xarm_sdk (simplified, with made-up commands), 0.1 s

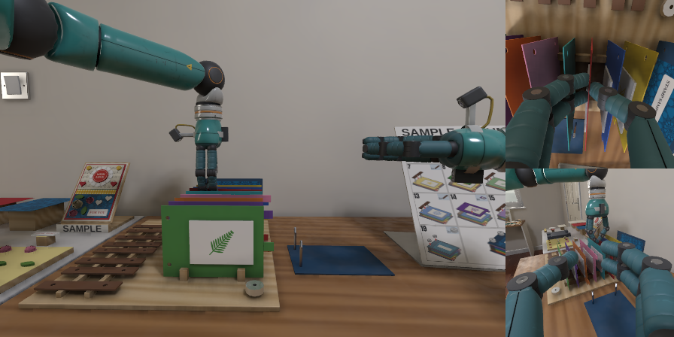R 597 124 214, -21 98 1, 98 21 1, 26, tips 0 -22 146, 12 20 147, -12 21 147. L 558 444 128, 0 -1 -100, 82 57 0, 0, tips 0 7 145, 12 -7 146, -12 -7 146. Base. Head 36 4. Camera 173 53 213, 81 58 -8, 58 -81 0
right.set_servo_cartesian([597.5, 124.0, 214.2, 31.7, -89.3, -109.4])
right.set_gripper_position(172)
right.move_thumb(0.0, -22.0, 145.6)
right.move_index(11.5, 20.4, 146.7)
right.move_middle(-11.5, 20.9, 146.7)
left.set_servo_cartesian([558.2, 443.9, 128.2, -180.0, 0.4, 124.5])
left.set_gripper_position(0)
left.move_thumb(0.0, 6.6, 145.0)
left.move_index(11.5, -7.0, 146.0)
left.move_middle(-11.5, -7.2, 146.3)
base.move(0.0, 0.0, 0.0)
head.move(35.5, 4.4)

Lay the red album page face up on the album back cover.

right.set_servo_cartesian([597.4, 124.0, 214.4, 33.0, -89.3, -110.8])
right.set_gripper_position(173)
right.move_thumb(0.0, -22.7, 145.6)
right.move_index(11.5, 20.7, 146.9)
right.move_middle(-11.5, 20.7, 146.8)
left.set_servo_cartesian([558.4, 443.9, 146.1, -180.1, 0.5, 124.6])
left.set_gripper_position(4)
left.move_thumb(0.0, -5.5, 138.6)
left.move_index(11.5, 3.1, 142.1)
left.move_middle(-11.5, 3.0, 142.5)
base.move(0.1, -0.1, 0.0)
